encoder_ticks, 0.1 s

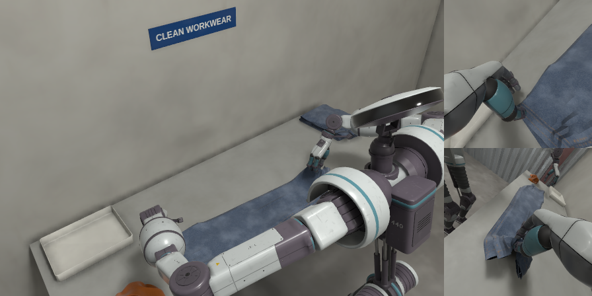R joints 58 70 -62 105 106 -64 -68, 533 -331 934, 0 -2 -100, -1 100 -2, 1, tips 23 58 152, 30 81 154, 6 77 154. L joints 53 78 -58 94 89 -39 -15, 638 531 939, 0 0 -100, -91 41 -1, 50, tips 21 -22 153, 30 -93 155, 6 -93 154. Torso joints 550. Base. Camera -425 934 2176, 67 -46 -58, -59 -80 -4
2706,2843,1340,3244,3258,1323,1274,1,23,58,152,30,81,154,6,77,154,2650,2935,1390,3119,3061,1607,1876,50,21,-22,153,30,-93,155,6,-93,154,550,0,0,2048

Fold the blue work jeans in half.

2717,2835,1345,3264,3249,1313,1303,0,26,89,135,30,59,146,7,64,149,2650,2935,1390,3119,3061,1607,1876,50,21,-22,154,30,-94,154,6,-93,154,550,0,0,2048
